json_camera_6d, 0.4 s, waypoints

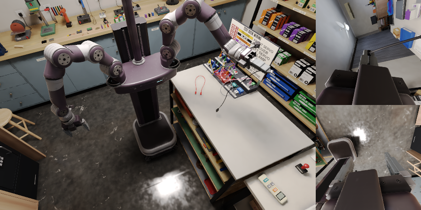R -478 161 1022, 8 62 78, -93 33 -17, 94. L 481 -160 748, 49 65 -58, 48 35 80, 8. Base. Camera 978, -8 -63 -78
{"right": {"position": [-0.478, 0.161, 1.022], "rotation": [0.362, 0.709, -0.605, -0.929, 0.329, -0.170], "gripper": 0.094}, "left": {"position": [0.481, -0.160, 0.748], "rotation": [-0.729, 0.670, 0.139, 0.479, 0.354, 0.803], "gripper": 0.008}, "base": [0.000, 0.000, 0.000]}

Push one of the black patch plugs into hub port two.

{"right": {"position": [-0.478, 0.161, 1.022], "rotation": [0.362, 0.709, -0.606, -0.929, 0.329, -0.170], "gripper": 0.094}, "left": {"position": [0.465, -0.200, 0.781], "rotation": [-0.703, 0.649, -0.290, 0.142, 0.528, 0.837], "gripper": 0.000}, "base": [0.000, 0.000, 0.000]}
